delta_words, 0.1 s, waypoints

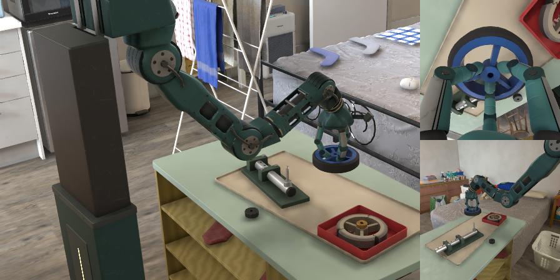R 306 842 1727, 1 100 0, -71 1 -70, 25, tips 0 -20 152, 18 11 152, -18 10 152. Base. Camera 998, -3 41 91, 100 7 0

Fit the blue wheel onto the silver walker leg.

R left 90 up 10 away 20 ccw 5 tipleft 1 close 14t500520490i474485484m525486484 B500500500
